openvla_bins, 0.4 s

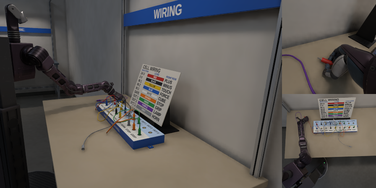R -154 68 1664, 23 72 65, 88 14 -46, 4, tips 15 26 90, 15 50 92, 5 37 62, -8 34 55, -18 33 50. Base. Camera 481, 3 -97 -25

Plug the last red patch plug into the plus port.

128 119 125 128 128 128 0 130 144 121 131 118 120 129 128 125 128 128 126 128 128 127 128 128 128
